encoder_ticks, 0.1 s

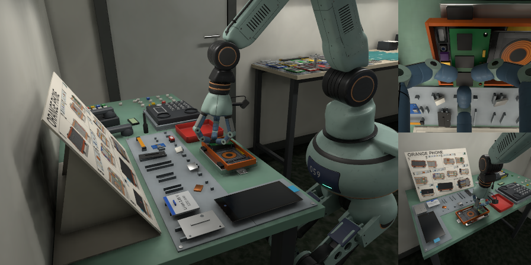R joints 7 6 119 3 36 -70, 413 -52 33, 14 -1 -99, 49 87 6, 20, tips 0 -18 132, 15 8 133, -16 9 133. Torso joints 119. Base. Camera 739 673 394, -34 -86 -38, -92 38 -4
2132,2111,3396,2083,2459,1253,20,0,-18,132,15,8,133,-16,9,133,119,0,0,2048

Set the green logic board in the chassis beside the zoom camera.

2132,2116,3399,2084,2452,1253,5,0,-14,130,10,5,130,-10,5,129,119,0,0,2048
